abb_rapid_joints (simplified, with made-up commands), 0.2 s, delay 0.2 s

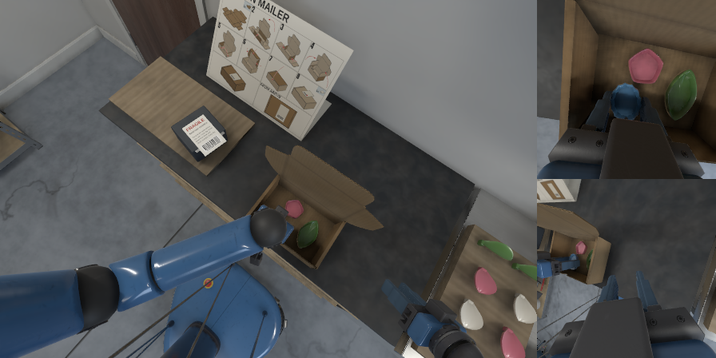R joints 26 -3 109 36 -97 -41, 457 -258 147, 35 47 -81, 43 -85 -30, 34. L joints -30 -3 93 -8 -78 33, 431 49 27, 26 1 -97, 3 -100 0, 51. Torso joints 845. Base. Camera 310 27 726, 28 16 -95, 62 -78 5
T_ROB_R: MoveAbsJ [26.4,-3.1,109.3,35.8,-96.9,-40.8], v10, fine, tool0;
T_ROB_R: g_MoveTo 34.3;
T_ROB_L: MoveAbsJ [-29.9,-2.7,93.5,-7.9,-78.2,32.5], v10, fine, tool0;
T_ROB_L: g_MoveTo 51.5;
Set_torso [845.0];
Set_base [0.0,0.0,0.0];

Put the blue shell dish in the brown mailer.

T_ROB_R: MoveAbsJ [26.4,-3.0,109.1,35.8,-96.9,-40.9], v10, fine, tool0;
T_ROB_R: g_MoveTo 70.3;
T_ROB_L: MoveAbsJ [-29.9,-2.5,92.2,-7.9,-77.1,32.6], v30, fine, tool0;
T_ROB_L: g_MoveTo 66.5;
Set_base [-0.1,-0.2,0.0];
